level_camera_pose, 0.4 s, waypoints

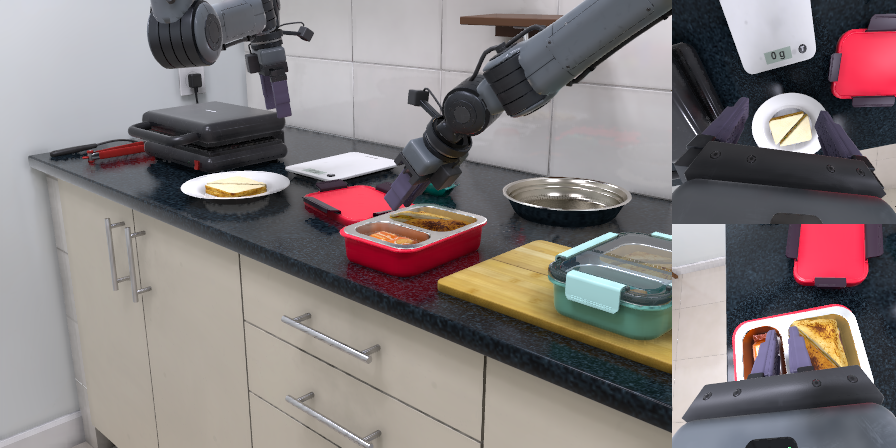R 91 333 1167, -45 75 48, 73 0 68, 17. L -126 256 1592, 12 99 5, 29 2 -96, 94. Base. Camera 1284, -1 31 95, 100 3 0
R523583542455575548573500568017 L469564648512599505529502404094 B500500500

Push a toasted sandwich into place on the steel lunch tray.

R526587553455575548573500568000
